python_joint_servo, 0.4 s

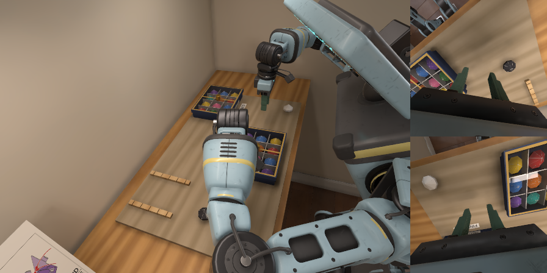R joints 139 54 -95 120 -76 93 -114, 435 -234 116, 0 0 -100, 0 100 0, 38. L joints 125 43 -79 118 99 -101 31, 437 171 116, 0 0 -100, 71 70 0, 46. Torso joints 348. Base. Camera 290 623 693, 34 -68 -65, -92 -38 -9
right.servo_j([2.418, 0.938, -1.658, 2.097, -1.334, 1.616, -1.986])
right.gripper.move(0.038)
left.servo_j([2.179, 0.749, -1.376, 2.059, 1.730, -1.755, 0.541])
left.gripper.move(0.046)
torso.move(0.348)
base.move(0.000, 0.000, 0.000)

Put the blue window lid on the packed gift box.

right.servo_j([2.415, 0.954, -1.658, 2.094, -1.341, 1.623, -2.004])
